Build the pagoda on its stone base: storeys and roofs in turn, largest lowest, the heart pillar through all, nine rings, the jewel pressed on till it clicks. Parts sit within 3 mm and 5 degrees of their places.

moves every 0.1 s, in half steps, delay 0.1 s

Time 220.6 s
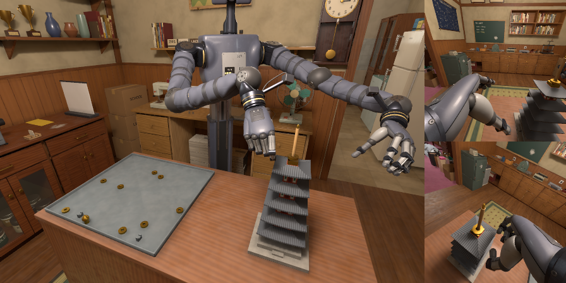C525 R530571379528596496483501401023t516521606i516573607m506543574r490541565l479539559e457550449 L604570374433571478498528596096t515512623i521394624m504394625r487393622l472396602e611534481

R392548543504508508500e404528539
R394554541504508508500e408524545
R398560539502508508500e412518549
R400564537502510508500e416514553
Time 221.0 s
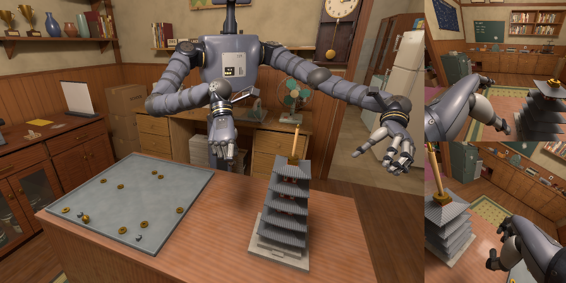C525 R509581387523597496478501402023t516521606i516573607m506543574r490541565l479539559e436556459 L604570374433571478498528596096t515512623i521394624m504394625r487393622l472396602e611534481

R402568537502510508500e422510555
R406574537504508508500e430506556
R412580535504508508500e438502556
R418588531502510508500e450502552
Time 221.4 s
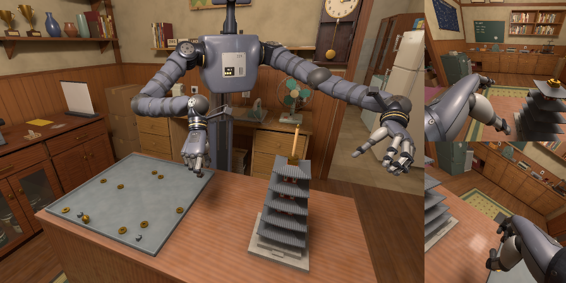C525 R487597395517598496471501404023t516521606i516573607m506543574r490541565l479539559e420557471 L604570374433571478498528596096t515512623i521394624m504394625r487393622l472396602e611534481

R424596529502510508500e460504546
R436600526502508508500
R448600520502508506500
R464594514502508506500
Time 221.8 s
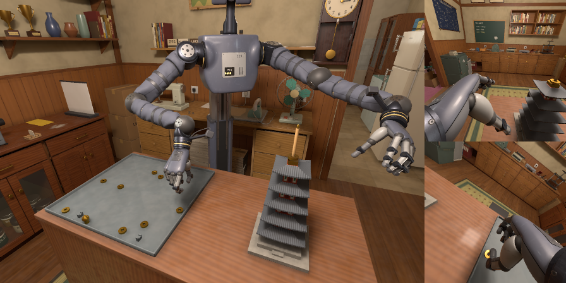C525 R470622401511599497464501407023t516521606i516573607m506543574r490541565l479539559e414560480 L604570374433571478498528596096t515512623i521394624m504394625r487393622l472396602e611535481

R480582510500506506500
R490562506
R496544502
R498524500
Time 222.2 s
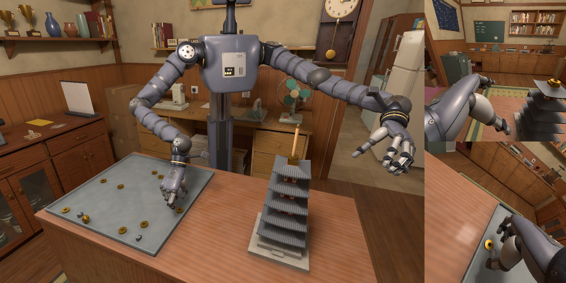C525 R467636403508600497461500408023t516521606i516573607m506543574r490541565l479539559e417565483 L604570374433571478498528596096t515512623i521394624m504394625r487393622l472396602e611535481

hold
hold
hold
hold
R500508500
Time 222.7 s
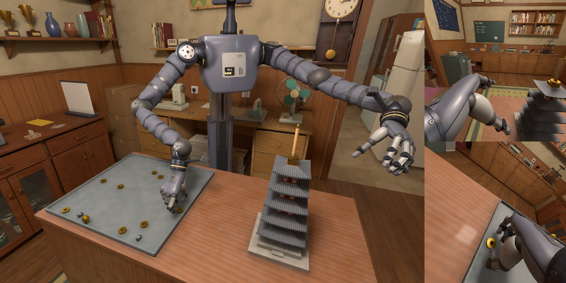C525 R467637403508600496461500408023t516521606i516573607m506543574r490541565l479539559e418565483 L604570374433571478498528596096t515512623i521394624m504394625r487393622l472396602e611535481

R500518500
R500524502
R500524502
R500518500
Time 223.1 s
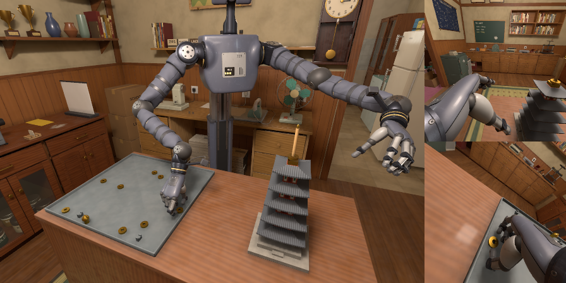C525 R467642403508600496461500408023t516521606i516573607m506543574r490541565l479539559e419567483 L604570374433571478498528596096t515512623i521394624m504394625r487393622l472396602e611535481

R500512500
R500506500
hold
R500502502
hold
